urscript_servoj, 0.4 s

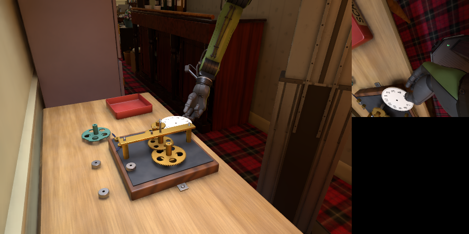R joints -44 27 62 25 -152, 124 -416 53, 98 -3 -17, -17 0 -99, 13, tips 15 33 124, 23 61 126, 6 61 125, -10 40 66. Torso joints 930. Base. Camera 851 -107 430, -81 -39 -44, -44 90 1
servoj([-0.7741, 0.4712, 1.0879, 0.4322, -2.6501])
rq_move(221)
set_thumb([0.015, 0.033, 0.124])
set_index([0.023, 0.061, 0.126])
set_middle([0.006, 0.061, 0.125])
set_ring([-0.010, 0.040, 0.066])
set_torso([0.930])
set_base([0.000, 0.000, 0.0000])

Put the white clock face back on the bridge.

servoj([-0.7378, 0.4631, 1.1042, 0.3777, -2.6390])
rq_move(220)
set_index([0.024, 0.060, 0.125])
set_middle([0.006, 0.060, 0.125])
set_ring([-0.010, 0.040, 0.067])
set_base([0.000, 0.000, -0.0002])
